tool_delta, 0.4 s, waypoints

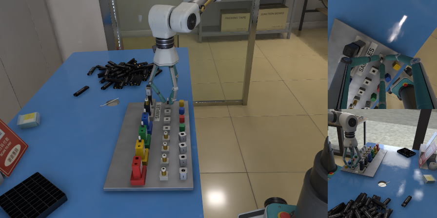R -14 497 840, 0 100 -1, 100 0 -6, 19, tips 0 -16 199, 14 8 199, -14 8 199. Base. Camera 538, -3 54 84, 100 6 0

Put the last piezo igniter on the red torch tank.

R500500500500500500489t500505500i495496500m505497500 B500500500
